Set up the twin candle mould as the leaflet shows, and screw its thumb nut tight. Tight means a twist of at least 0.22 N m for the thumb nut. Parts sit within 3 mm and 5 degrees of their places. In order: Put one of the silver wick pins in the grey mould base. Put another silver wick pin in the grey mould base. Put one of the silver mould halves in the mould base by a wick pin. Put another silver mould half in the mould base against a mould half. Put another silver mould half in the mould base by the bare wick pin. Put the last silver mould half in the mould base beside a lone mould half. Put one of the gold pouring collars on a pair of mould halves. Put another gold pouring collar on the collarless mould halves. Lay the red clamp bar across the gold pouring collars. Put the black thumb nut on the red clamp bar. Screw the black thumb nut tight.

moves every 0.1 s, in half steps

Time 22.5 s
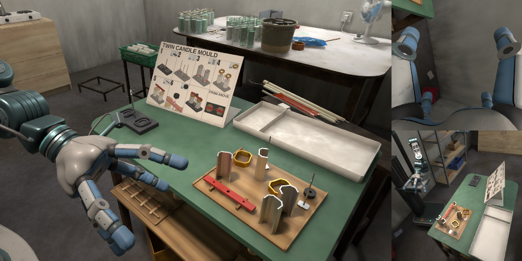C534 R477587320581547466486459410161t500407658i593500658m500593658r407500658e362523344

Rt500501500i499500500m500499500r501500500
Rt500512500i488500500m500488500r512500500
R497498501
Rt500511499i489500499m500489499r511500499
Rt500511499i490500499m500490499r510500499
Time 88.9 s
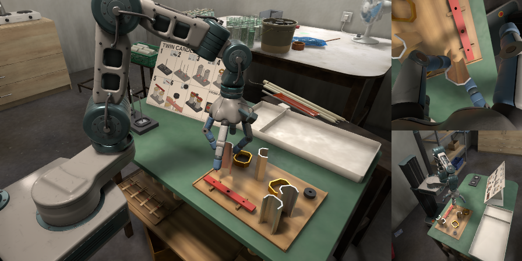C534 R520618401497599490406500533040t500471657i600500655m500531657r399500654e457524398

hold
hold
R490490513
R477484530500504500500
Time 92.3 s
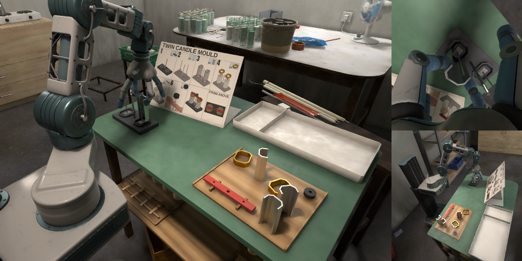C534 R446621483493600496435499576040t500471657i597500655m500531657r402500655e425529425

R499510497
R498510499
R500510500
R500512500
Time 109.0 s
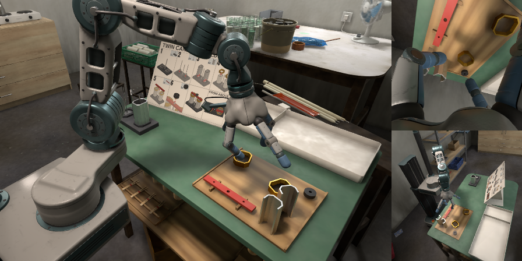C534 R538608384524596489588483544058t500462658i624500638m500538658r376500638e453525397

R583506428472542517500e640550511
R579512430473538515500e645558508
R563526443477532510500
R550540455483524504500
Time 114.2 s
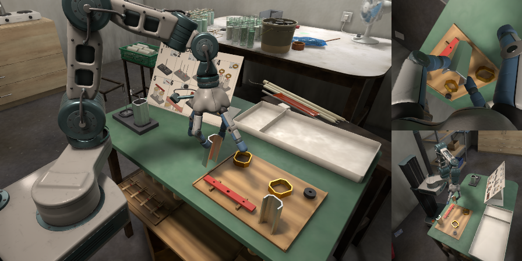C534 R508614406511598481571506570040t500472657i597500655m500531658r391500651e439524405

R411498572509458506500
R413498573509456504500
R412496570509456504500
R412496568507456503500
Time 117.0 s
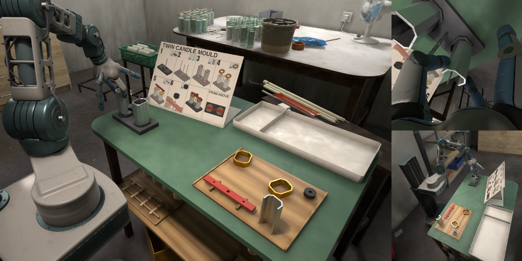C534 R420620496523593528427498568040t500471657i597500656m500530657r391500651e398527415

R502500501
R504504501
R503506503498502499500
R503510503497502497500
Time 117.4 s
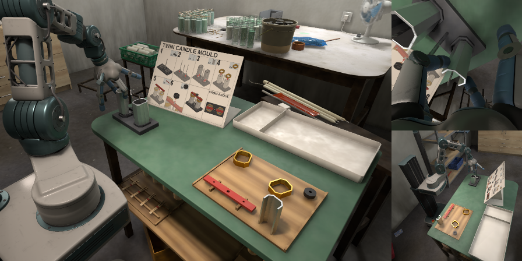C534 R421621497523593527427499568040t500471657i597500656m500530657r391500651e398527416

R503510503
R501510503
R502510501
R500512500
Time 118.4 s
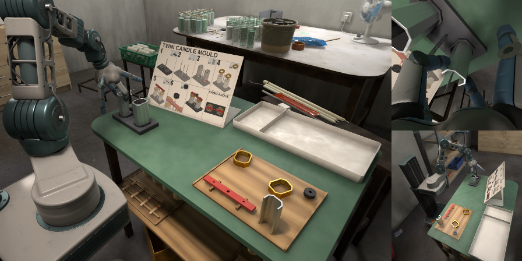C534 R421624497524593526427500569041t500470658i597500656m500530657r391500651e398528418

Rt500509497m500485494
Rt500502499m500497499
Rt500498500m500502500
Rt500496500m500504500
Rt500493500i505500498m500507500r497500498
Rt500493500i515500491m500507500r493500495
Rt500496500i519500488m500503500
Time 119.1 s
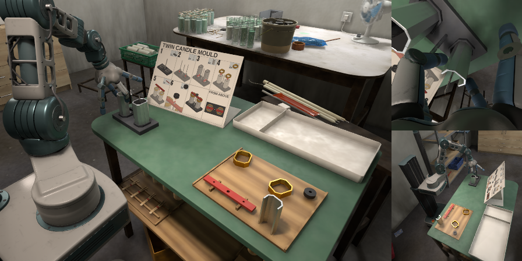C534 R421625497524593526427500569054t500463658i603500654m500537657r389500649e398528418

Ri517500488r494500495
Ri513500490r494500495
Ri508500493r493500494
Ri505500495r493500494
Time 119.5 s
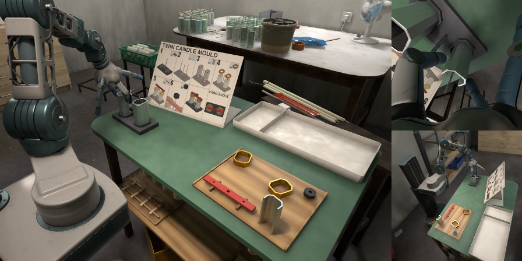C534 R421625497524593526427500569056t500462658i621500641m500537657r381500643e398528418

Ri503500497
Rr497500497
Ri501500500
R498484495
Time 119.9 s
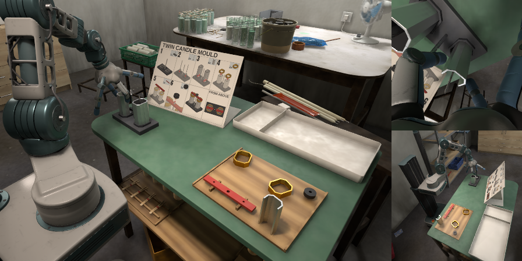C534 R421625497524593526427500569056t500462658i624500638m500537657r377500639e398528418

R494466487t500499500m500501500
R499448470499500502500
R515442452499500504500
R543450429498500506500e504480424
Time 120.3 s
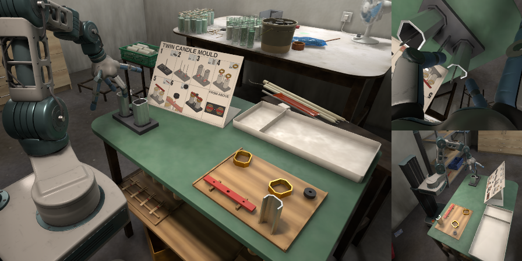C534 R421615491523594526427499568058t500461658i624500638m500538657r376500638e398525409

R567466413499500508500
R579480404501500509500
R588492404503500510500
R590498404503500508500
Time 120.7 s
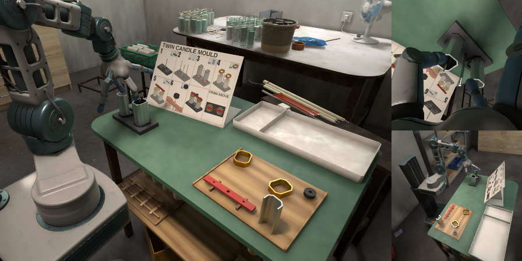C534 R437610472517595528427494568058t500461658i624500638m500538657r376500638e400522392

R587498406502500505500
R587498406
R586498407e476508506
R586498407496504499500e479502530
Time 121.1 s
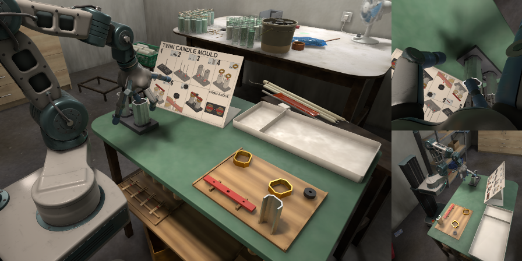C534 R456610452515594529427491568058t500461658i624500638m500538657r376500638e396525387

R585498407494504498500e496496542
R587498406493504497500e516496541
R591498407491504496500e531496536
R589498406489504496500
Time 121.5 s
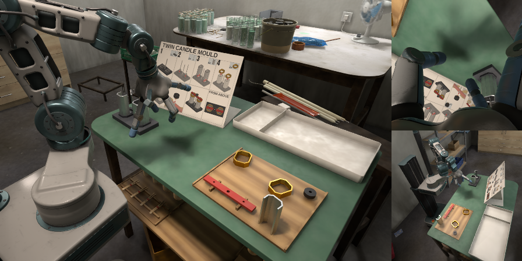C534 R474609432518595525428495570058t500461658i624500638m500538657r376500638e398524395

R586498407489504496500
R586498407489504496500
R586498407489504496500
R587498406488504497500
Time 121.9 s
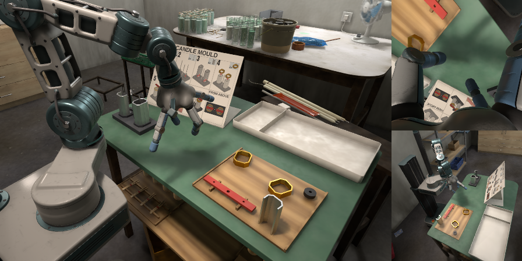C534 R492609413521596518430502571058t500461658i624500638m500538657r376500638e411523400

R587498406487504501500
R588498408485504505500
R588498410486502509500
R588496408486502514500
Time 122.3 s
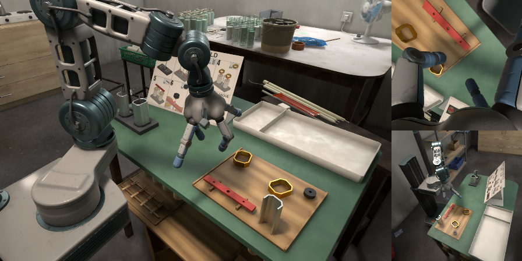C534 R511608393517598508431506572058t500461658i624500638m500538657r376500638e432523398

R588498408485502516500
R588498408486502518500
R588500408487502521500
R588504410490502520500
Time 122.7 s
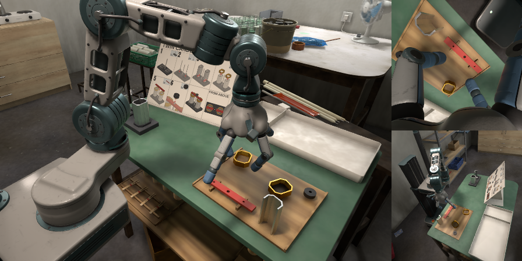C534 R529608373503600498431503572058t500461658i624500638m500538657r376500638e459526391

R584512413491502516500
R568524428493502512500
R549538448495500507500
R526540472497500503500
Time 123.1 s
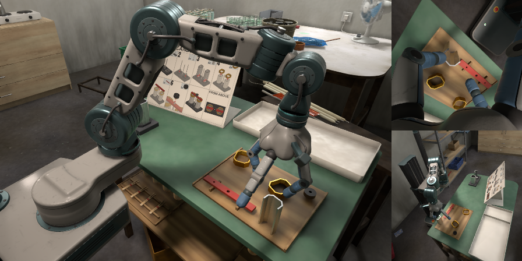C534 R544613357493600494431499573058t500461658i624500638m500538657r376500638e482533383

R510534491
R503520499
hold
hold
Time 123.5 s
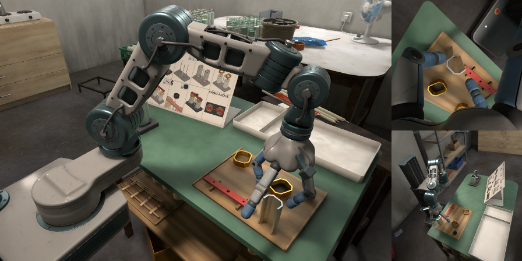C534 R545617356492599493431500573058t500461658i624500638m500538657r376500638e484534382

hold
R499512502
R499526502
R498536499
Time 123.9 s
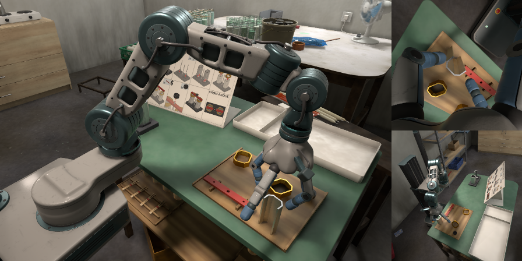C534 R545620356492599493431500573058t500461658i624500638m500538657r376500638e484535382

R501536498
R500530500
R500522500
R500512500
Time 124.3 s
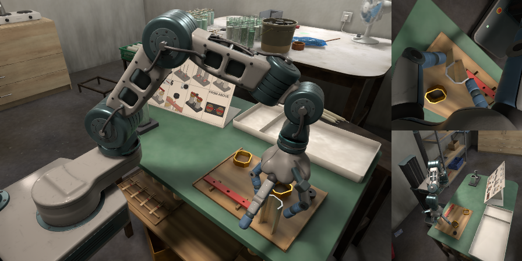C534 R545627356492599493432500573058t500461658i624500638m500538657r376500638e486536381

R500504500
hold
Rt500505500m500495500
hold
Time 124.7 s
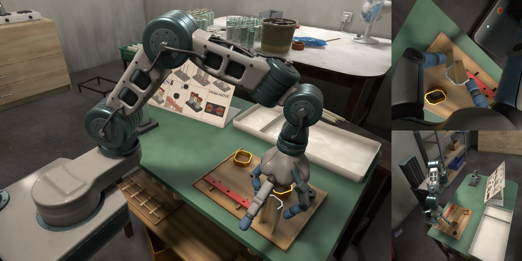C534 R545627356493599493431500573054t500464658i624500638m500536657r376500638e486536381

Rt500505500m500495500
Rt500505500m500495500
Rt500505500m500495500
Rt500505500m500495500
Rt500503499m500496499
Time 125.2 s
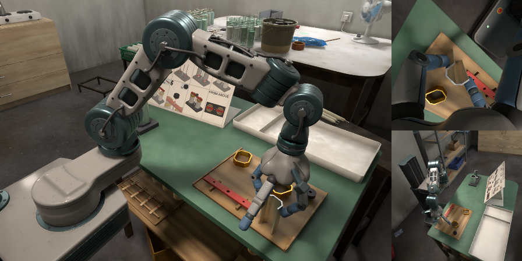C534 R545627356493599493431500573044t500469658i624500638m500532658r376500638e486536381

Rt500508496i498500502m500487495r503500503
Rt500514493i494500505m500479490r506500505
Rt500515493i493500506m500477489r507500506
R500498500i493500506m500476489r507500505
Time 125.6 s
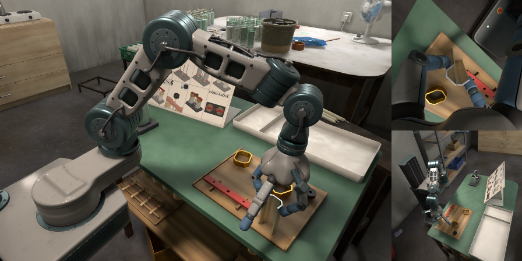C534 R545627356492599493431500573041t500471656i619500642m500530657r381500642e486536381

R500490500i493500505r507500505
R500480500t500514495i493500505r507500505
R500468500i493500505r507500505
R500464500i493500505r507500505
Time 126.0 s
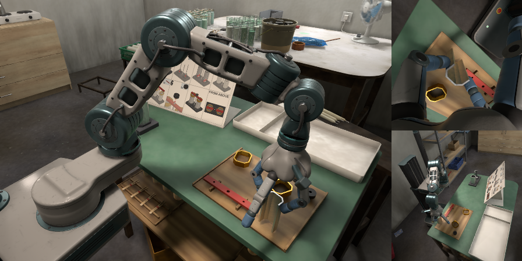C534 R545623356493599493431500573041t500471657i611500649m500530657r389500648e485535381

R500466500i493500505r507500504
R500476500i496500502r507500504
R500488500i500500499r508500504
Ri503500498r507500504
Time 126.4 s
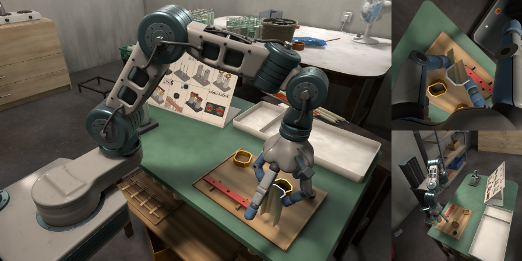C534 R545618356493599493431500573041t500471657i606500652m500530657r397500653e484534381

R500498500
Ri499500500r503500502
hold
R494494509
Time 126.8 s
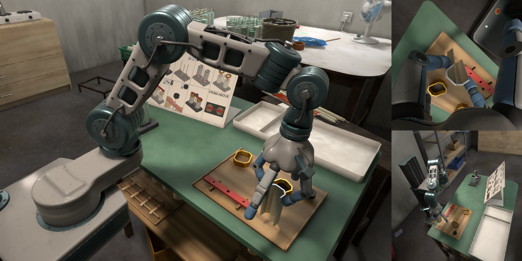C534 R545618356492599493431500573041t500471657i606500652m500530657r402500656e484534381

R489486523i495500502
R480482544500498500500i494500503
R470486565e461492538
R461490586500498500500i495500503
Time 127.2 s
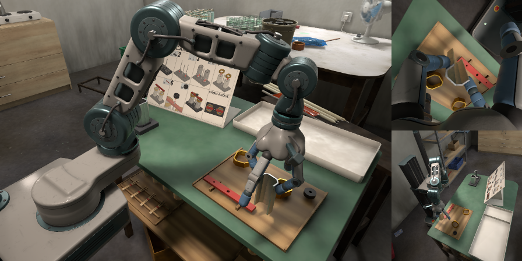C534 R541615365493599493431500572041t500471657i601500654m500530657r402500656e479532386

R454494600
R453496608500498500500
R452498610
R449496611502496501500
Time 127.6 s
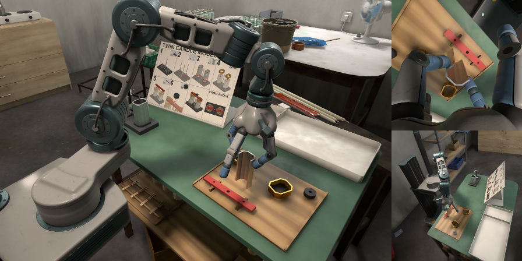C534 R531615387493600493430501571041t500471657i598500656m500530657r402500656e467529396

R449496611
R450496609501496503500
R450496609
R450498609502496501500
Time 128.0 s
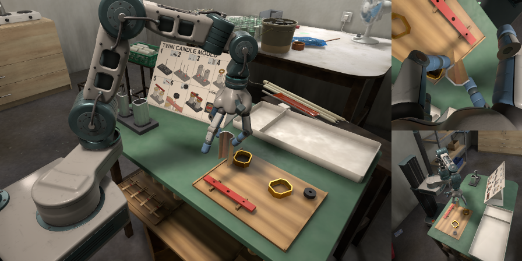C534 R520614410493599493428500570041t500471657i598500656m500530657r402500656e457528404

R452498610
R450496609500496500500e466506536
R446496608e466508536
R439496605502496501500e466506532
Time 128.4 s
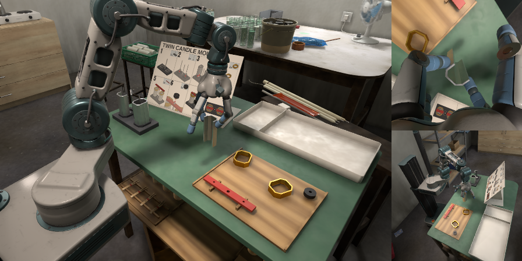C534 R509613433493599492427500568041t500471657i598500656m500530657r402500656e450529412

R434496601
R431496597502496501500
R426498593
R421498591502496501500
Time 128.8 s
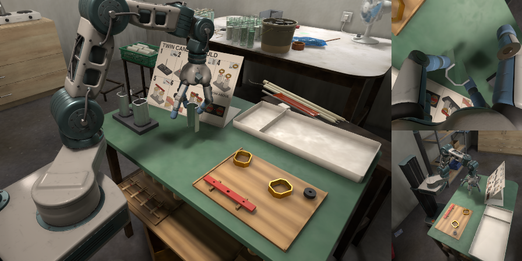C534 R494613454493600493425500566041t500471657i598500656m500530657r402500656e443530418

R418496588
R415496584502496501500
R415496584
R415498584502496501500
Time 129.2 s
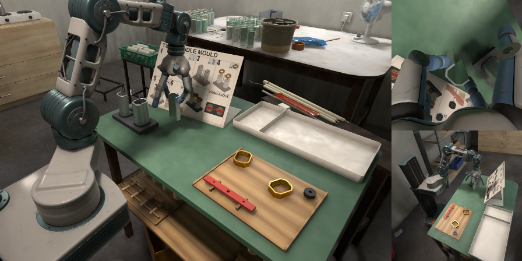C534 R476612473493600493424500565041t500471657i598500656m500530657r402500656e435531423

R417498585e468518537
R417498585502496501500
R415496584
R415498584
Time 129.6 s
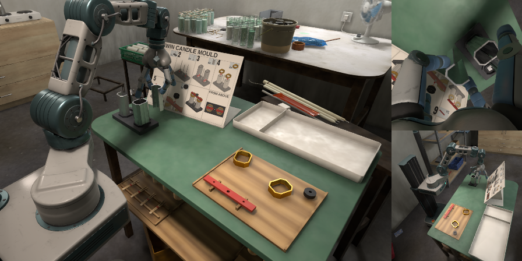C534 R458612491494600493422499563041t500471657i598500656m500530657r402500656e429535432

R414500582502498501500
R409506571502496501500
R405516555
R413524528502498501500
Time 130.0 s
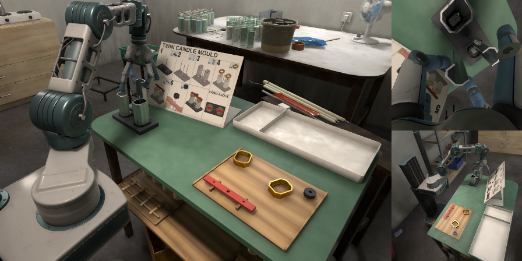C534 R439613506494600493421500562041t500471657i598500656m500530657r402500656e424540441

R430530498
R451528478
R471522476
R484514485
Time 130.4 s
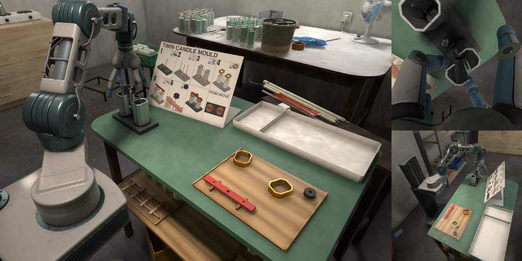C534 R427619504494600494421499561041t500471657i598500656m500530657r402500656e417538439

R494506493
hold
Rt500513495m500475488
hold
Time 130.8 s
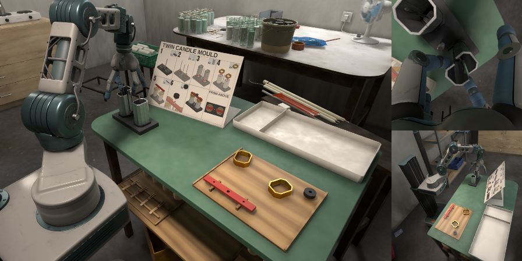C534 R426620503494600494421499561041t500471657i598500656m500530657r402500656e416538438

hold
R499502497
R497506497
R498510495
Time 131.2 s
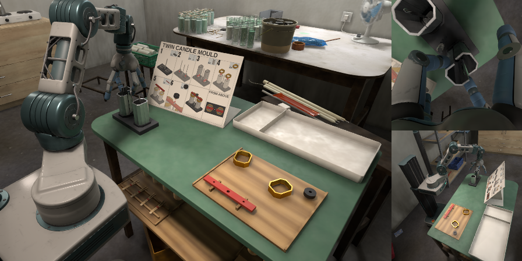C534 R426620502494600494421499561040t500471657i598500656m500530657r402500656e416538438

R497510497
R499510497
R498510499
R500512500e493508501
